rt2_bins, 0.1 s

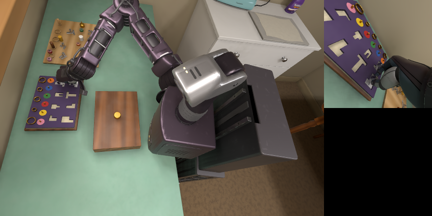R 480 -192 836, 0 -37 -93, 99 13 -5, 1, tips 13 30 105, 14 49 105, 5 37 59, -8 34 53, -18 34 48. Base. Camera 195 201 1490, -16 -47 -87, -97 -9 23

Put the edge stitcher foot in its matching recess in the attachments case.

0 128 128 127 128 128 128 255 127 127 129 128 128 128 128 128 128 128 128 128 128 128 128 128 128 128
